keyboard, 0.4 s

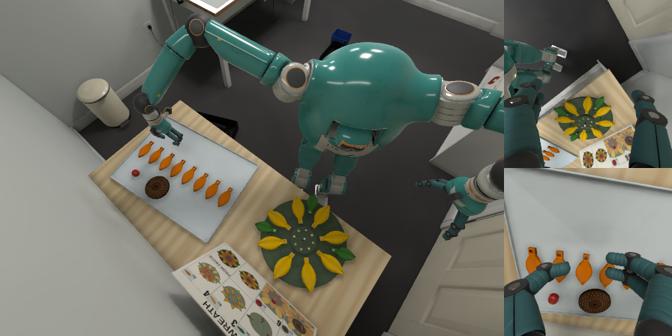R -394 838 537, 0 100 0, 93 0 -36, 46, tips 0 -32 129, 12 31 130, -12 31 131. L 476 653 173, 1 100 0, 13 0 -99, 126, tips 0 75 145, 12 -74 147, -12 -74 147. Base. Camera 1711, -4 90 43, 100 5 0

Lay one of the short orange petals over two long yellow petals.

R> a32 f14 w32 e14
